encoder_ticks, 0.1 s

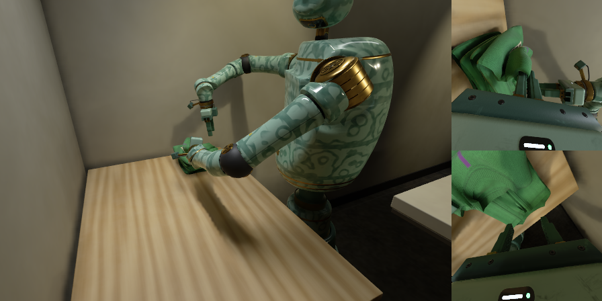R joints 96 49 -111 100 -115 93 23, 437 -275 168, -14 -4 -99, -2 -100 4, 57. L joints 56 11 -87 69 -9 13 -45, 505 -148 137, 30 -93 -20, -11 -24 96, 4. Torso joints 393. Base. Camera 282 847 560, 7 -91 -40, -100 -8 0
3145,2609,790,3189,739,3107,2315,57,2686,2174,1057,2829,1950,2197,1534,4,393,0,0,2048

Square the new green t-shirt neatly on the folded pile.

3151,2612,808,3169,742,3124,2393,54,2683,2174,1058,2832,1950,2194,1534,4,393,0,0,2048
